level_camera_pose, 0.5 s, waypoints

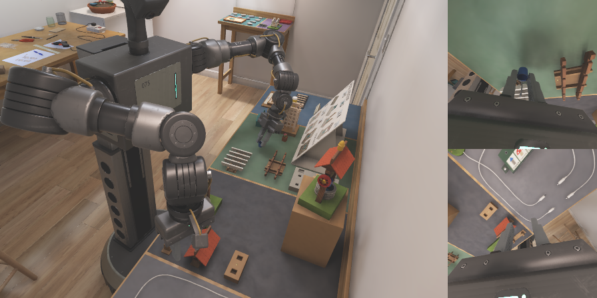R -47 572 397, 0 100 0, -80 0 -60, 37. L 214 775 1101, -32 93 -20, 53 0 -85, 22. Base. Camera 823, 4 60 80, 100 -6 0
R488643349500600500420500440037 L553694525468593480553500415022 B500500500

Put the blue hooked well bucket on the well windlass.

L553693520468593481551500414018
